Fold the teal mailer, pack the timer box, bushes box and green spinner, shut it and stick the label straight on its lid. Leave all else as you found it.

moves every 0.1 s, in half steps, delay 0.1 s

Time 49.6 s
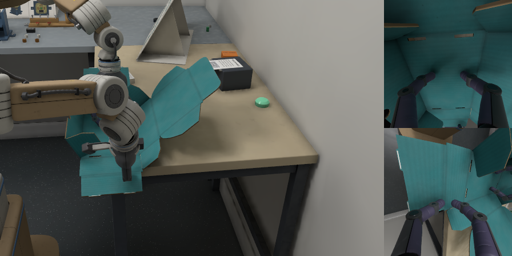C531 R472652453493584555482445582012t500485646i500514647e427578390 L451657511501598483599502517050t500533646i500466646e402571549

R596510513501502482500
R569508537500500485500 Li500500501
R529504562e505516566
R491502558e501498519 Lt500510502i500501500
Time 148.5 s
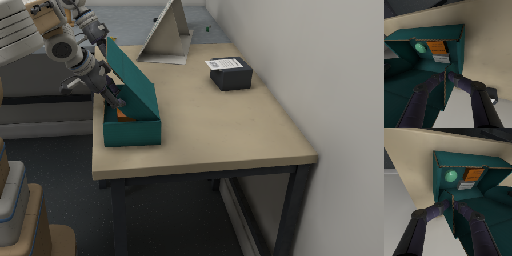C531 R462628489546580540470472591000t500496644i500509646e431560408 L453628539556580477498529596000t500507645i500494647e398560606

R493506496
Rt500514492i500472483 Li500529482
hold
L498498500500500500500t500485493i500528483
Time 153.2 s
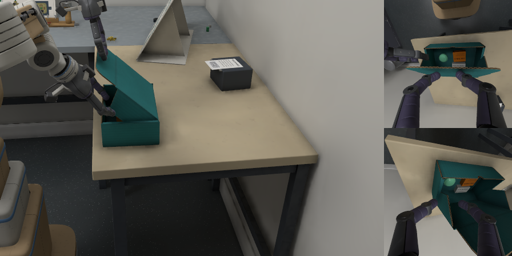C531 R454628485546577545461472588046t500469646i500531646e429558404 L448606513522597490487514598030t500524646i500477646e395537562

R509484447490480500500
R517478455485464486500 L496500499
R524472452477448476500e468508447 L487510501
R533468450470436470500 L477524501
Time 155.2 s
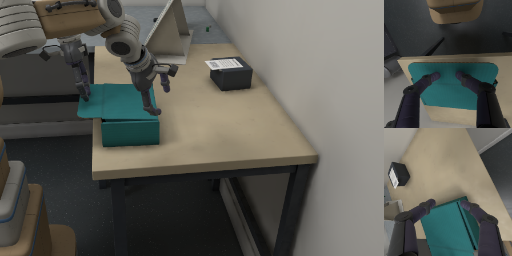C531 R489625489532583545480552417050t500466646i500533647e432556415 L435635511522597490487513598030t500523646i500477646e404548567

R511526589481456452500
R508528595485464453500
R506524584489472458500e505518571
R504520569491478467500
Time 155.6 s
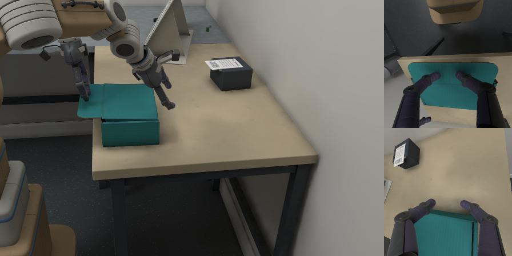C531 R492630504541579545520541411050t500466646i500533647e434558430 L435635511522597490487513598030t500524646i500477646e404548567

R501510537496488481500
hold
hold
R496496499
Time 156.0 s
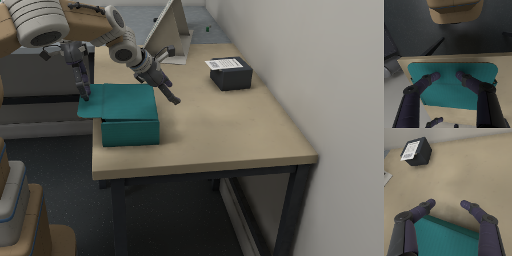C531 R494633516550573547538530413050t500466646i500533647e434560438 L435635511522597490487513598030t500524646i500477646e404548567

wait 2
R498498501 L496498499
R498496501
hold
L498498500t500499500
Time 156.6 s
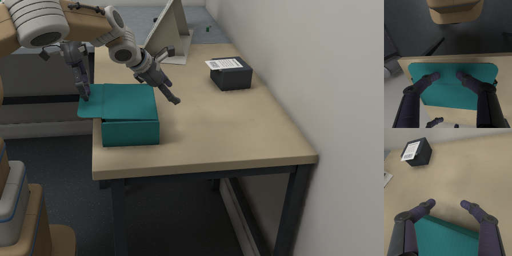C531 R494633516550573547538531413050t500466646i500533647e434560438 L435635511522597490487513598031t500524646i500477646e404548567

hold
hold
R486534499
R476566496e520548495
R476566496e520552493
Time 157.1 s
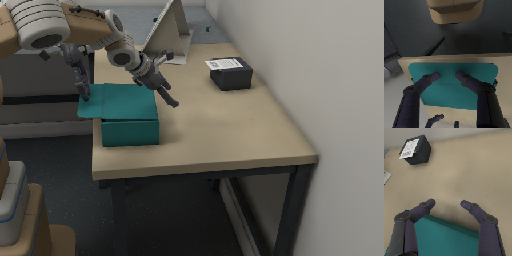C531 R492638516550573547538530413050t500466646i500533647e434561438 L435635511522597490487513598030t500523646i500477646e404548567

R481542495 L498502500
R484524496 L496524501
R490512500 L496548501
R496504501 L498558501
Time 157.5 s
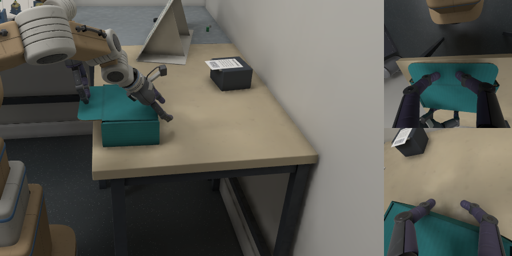C531 R489647515550573547538531413050t500466646i500533647e437568436 L435639511522597490487513598029t500523646i500477646e405549567

L500558500t500501501
L500562500t500503501
L502554500t500504502
L512520503t500505502
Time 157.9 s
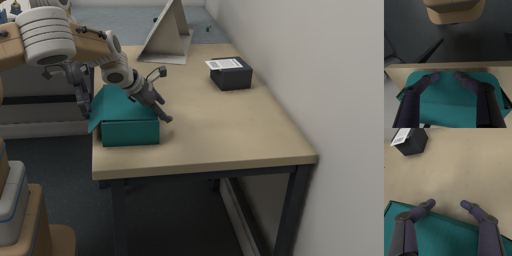C531 R489647515550573547538531413050t500466646i500533647e437569436 L434650511522597490487513598026t500520645i500477646e409556565

L525482506t500506502e496492507
L529452507e487474509
Rt500499500 L527440507e484468508
L517440504
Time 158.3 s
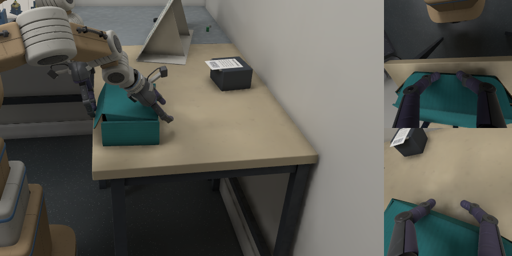C531 R489647515550573547538531413050t500467646i500533647e437569436 L439647512522597490487513598032t500525647i500477646e409556565

L510442502
L504444501
L504448501t500499500
L502466500
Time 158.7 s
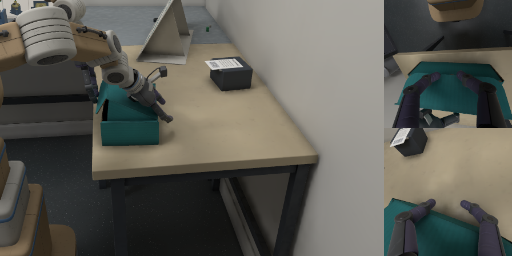C531 R489647515550573547538531413050t500467646i500533647e437569436 L440636512522597490487513598032t500526647i500477646e406550567

Rt500498500
hold
Lt500498499
Rt500505500i500494500 L504496501
Rt500502500i500497500 L515500506500504498500
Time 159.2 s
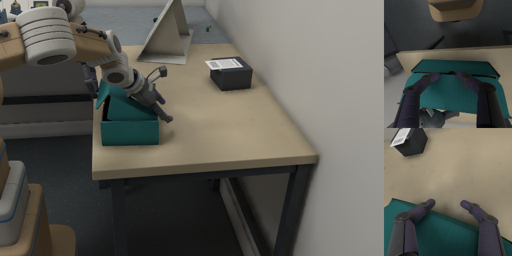C531 R489647515550573547538531413051t500466646i500533647e437569436 L441633512522597490487513598032t500525647i500477646e405548567

Rt500509498i500487497 L529506509500506498500
Rt500516496i500477493 L536508513500506500500t500499500
Rt500521494i500472490 L534510512500506500500
Rt500519495i500478492 L523528508
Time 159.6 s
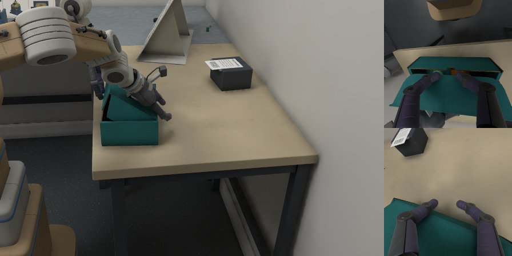C531 R489647516550573547538531413036t500472645i500525645e437569436 L444635513522597490489513599029t500523646i500477646e406550567

R497496497t500513496i500487496 L512546503i500501500
R501478496498502500500t500488506i500519509 L504536501t500502501
R503454495500504502500t500483506i500521509 Li500502500
R492432492499506512500t500485505 L498500501t500502501
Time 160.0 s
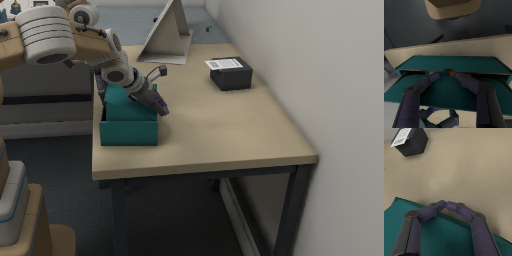C531 R489646515550573547537531412001t500487642i500505640e437568436 L449642514521597489491513599029t500522646i500476646e409555567

R473424485496504524500t500496501
R452424478495502536500t500502499 Lt500502500
R436432474496500542500 Lt500503500
R424448473498498541500
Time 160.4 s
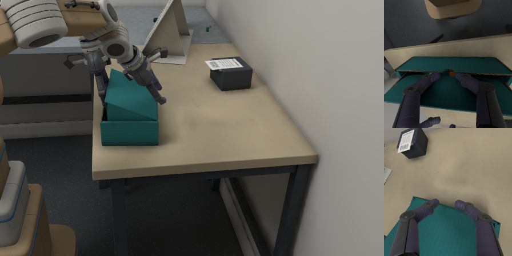C531 R484632512540581544530534411031t500475647i500522647e433558433 L449642514521597489491513599029t500522646i500477647e409555567

R418462474499498539500 Lt500503501
R429484479499500529500
R448504485498500518500
R465516492
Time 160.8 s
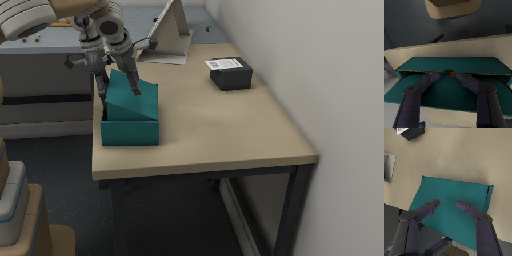C531 R469624507518588544521540411030t500476646i500523647e431553427 L449642514521597489491513599029t500523646i500478647e409555567

R478518499499498504500
R485516501
R490512500 L498498501
R492508500 L496488501
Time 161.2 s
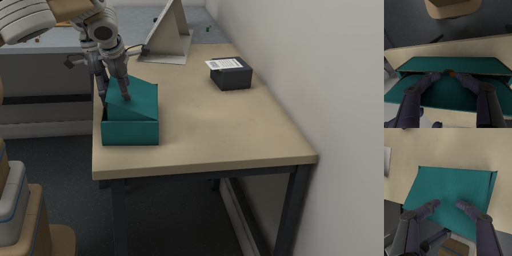C531 R463628506514589544520541411030t500476646i500522646e432554425 L449642514521597489491513599029t500524646i500478647e409555567

R492506500i500502501 L492476500i500499500
R492506500i500503501 L490466500
Ri500504501 L485464501e485476503
R494504501i500505502 L472462497t500499499
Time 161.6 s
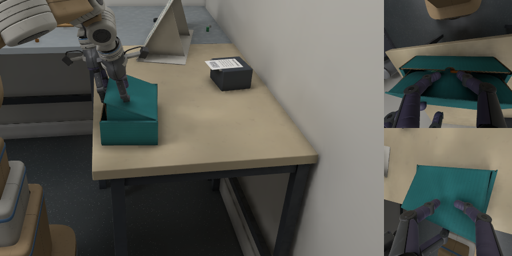C531 R463629506514589544520541411027t500476646i500520645e432554425 L448639514521597489491513599032t500526647i500478647e408553567

R494506501i500506502 L454462495
R494510501i500506502 L440466494t500498499
R494514501i500506502 L433470494t500499500
R492520500i500507502e505508503 L453480497t500499500
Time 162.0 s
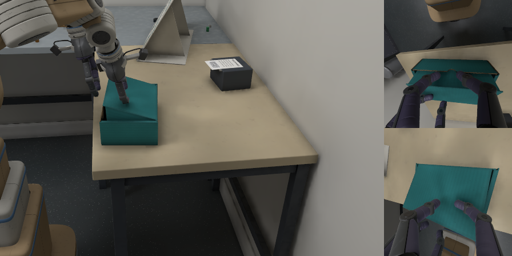C531 R462630506514589543520541411028t500476646i500521646e432555425 L439632513522597489491513599031t500525646i500477647e404547569

R490524500e505508503
R492524498
R496520499i500506501
R496514499
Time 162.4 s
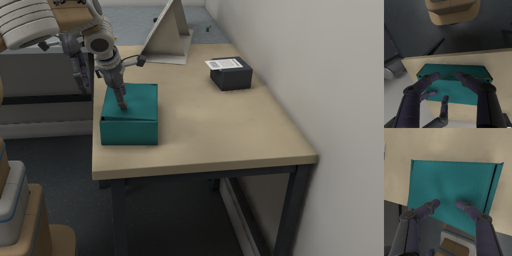C531 R461635506514589543520540411030t500476646i500522647e433557425 L434630513522597489491513599030t500524646i500477647e402545570

R496510499
R496506499i500506501
hold
Ri500507502
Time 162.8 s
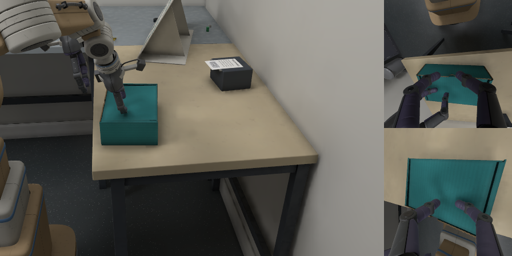C531 R461637506514589544520541411029t500476646i500522646e434558425 L434630513521597489491513599030t500524646i500477647e402545570

hold
R496498499
R496482499i500508502
R498462500i500508502
R498450501i500502500
R498450501i500496499
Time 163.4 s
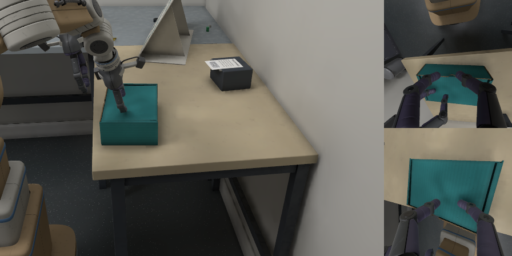C531 R461634506514589543520540411036t500476646i500528648e433556425 L434630513521597489491513599030t500524646i500477647e402545570

R498468501i500494499
hold
hold
hold
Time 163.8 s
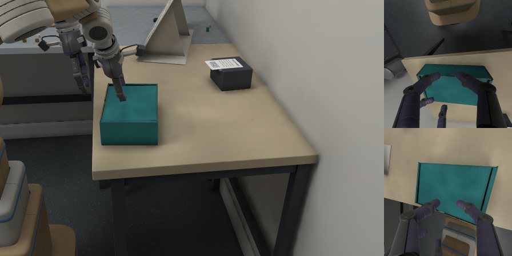C531 R461628506514589543520541411032t500476646i500525647e431553424 L434630513521597489491513599030t500524646i500477647e402545570

R491496479501514504500 L516496520488494491500
R484494457504530509500 L537492544477486484500t500495499i500508498
R476492437504546515500 L554490565466480479500t500498500i500502500
R473490426504554517500 L564490575461476474500t500493498i500510497e481542631
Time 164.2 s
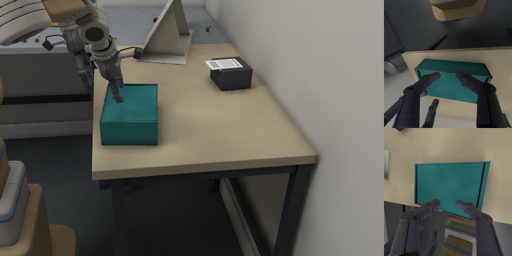C531 R459627501516589543509542410030t500476646i500523647e431553420 L438629517527595483487521597028t500523646i500478646e402547578

R472488419504558519500 L569494580457474473500t500501501i500498501
R471490417504558519500e476494437 L569496579457472473500
R471490415503560521500e472494438 L571502579458472471500t500503501
R471490415503558521500e469496439 L570508577458474471500
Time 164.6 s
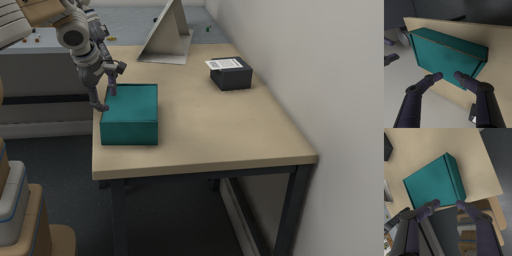C531 R454626485521590539468544416030t500476646i500523647e427552405 L453628532548580464477551583023t500521646i500481646e397558605

R471490417505558520500e469502441 L570512577458474471500
R471490417505558520500e467502443 L571514579458472471500
R473490417504558519500 L572516577458472471500
R473490417503558521500 L572518575458472471500
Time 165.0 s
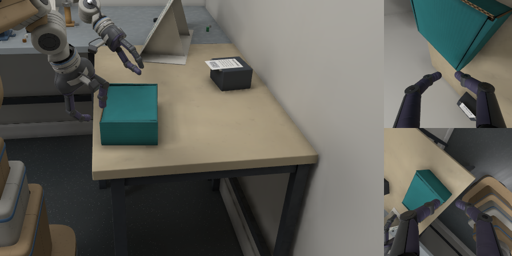C531 R449624468524591534431540440030t500476646i500523647e419552391 L469630548570556455476578558026t500522646i500479647e387578624

R476492430502550517500 L572522575458474471500
R481492444501540515500 L573528573458474471500e499588496
R489494469500522508500 L571534573458474471500e513588480
L568536568460474472500e527586465
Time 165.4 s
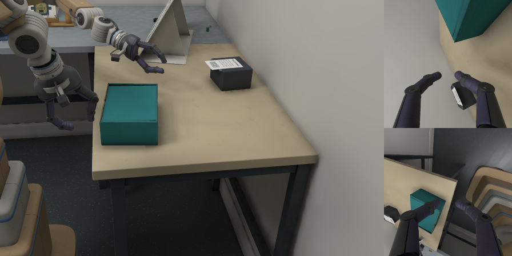C531 R444623453524593528410532470030t500476646i500523647e412554382 L485635565587528458483594528026t500522646i500479647e382596628

L560532558465478473500e529582458
R498498500 L547524542472482479500
L526510521484490488500
L510500502493496494500
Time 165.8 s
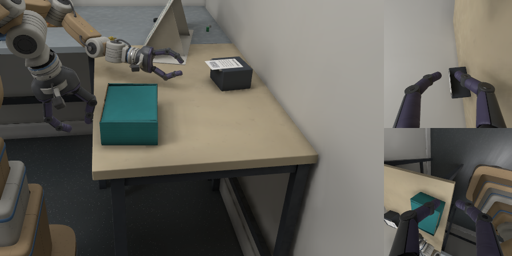C531 R444623452523594527409530473030t500476646i500523647e411554381 L497642578595504469497600503026t500522646i500479647e386611621

L499494494
hold
L499496498
hold
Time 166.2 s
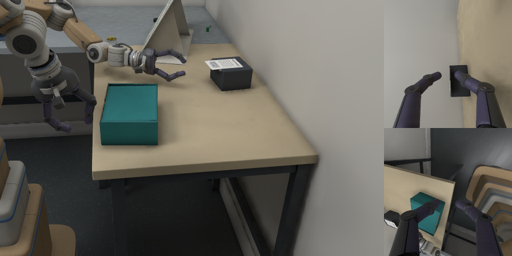C531 R444623451523594527409530473030t500476646i500523647e411554381 L499642579596501471499600500026t500522646i500479647e387614620

L499496498
R500498498 L499494498
hold
R498498500 L499496498
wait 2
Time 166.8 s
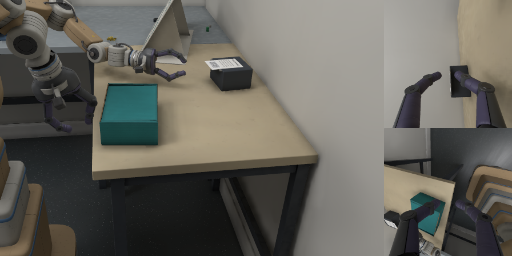C531 R444623451523594527409530473030t500476646i500523647e411554381 L499642579596501471500600500026t500522646i500479647e388614619

B503504500
B510513500
B518524500
B523531500
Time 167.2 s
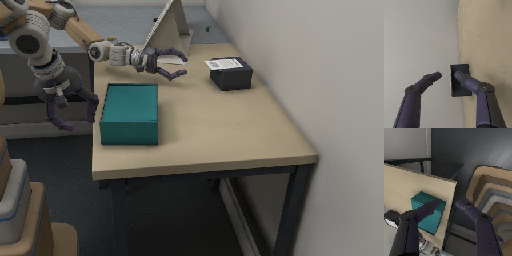C531 R446623454523593527409531473030t500476646i500523647e413554383 L501641581596500471500600501026t500522646i500479647e389614622

B521528500
B513517500
hold
hold
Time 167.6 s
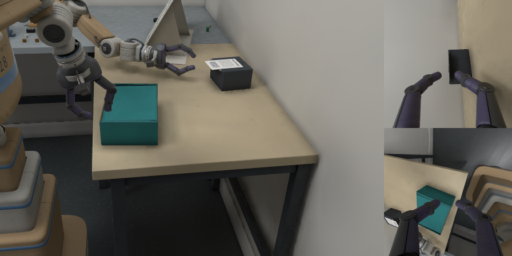C531 R452623467523594526409530473030t500476646i500523647e419554395 L507643594596501471499600500026t500522646i500479647e395614634

hold
hold
hold
hold
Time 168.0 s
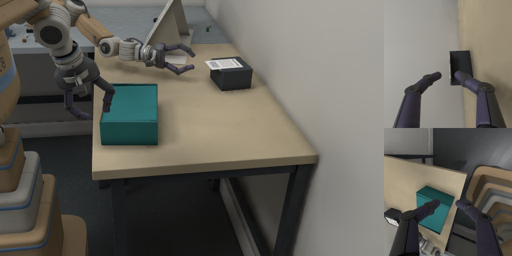C531 R451623466523594527409530473030t500476646i500523647e419554395 L506642593596501471499600500026t500522646i500479647e395614634

hold
L507496496
L518496494
L522498493
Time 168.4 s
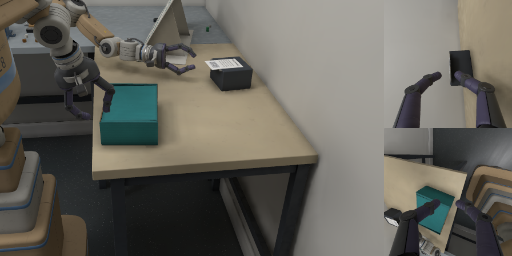C531 R451623466523594527409530473030t500476646i500523647e419554395 L508642592596500471500600500026t500522646i500479647e395614633

L518498494
L510496494
hold
hold
